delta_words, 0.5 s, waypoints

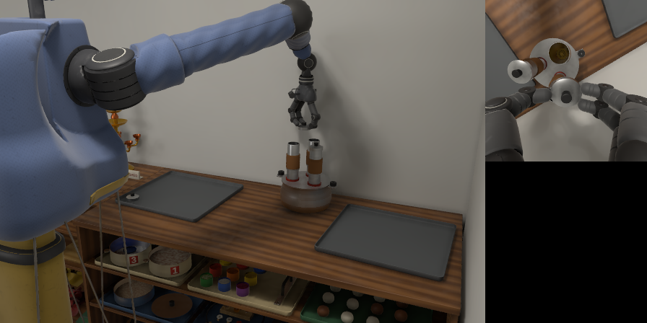R 253 493 1888, 0 100 1, -49 -1 87, 44, tips 0 -35 160, 15 32 160, -15 31 160. Base. Camera 823, 0 32 95, 100 1 0

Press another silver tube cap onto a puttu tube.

R right 56 down 35 away 5 tipright 1 close 15t500515494i500486494m500487495 B500500500
